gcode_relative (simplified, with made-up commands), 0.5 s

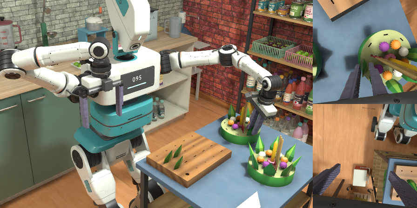R 303 -277 1107, 0 0 -100, 0 100 0, 128. L 517 362 920, -24 8 -97, -91 33 25, 22. Base. Camera 1262 -897 1752, -66 60 -46, 66 75 3

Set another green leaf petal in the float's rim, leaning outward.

T2 G91 G1 X7.1 Y-56.0 Z53.4 A-0.5 B-2.4 C17.7 S22.1
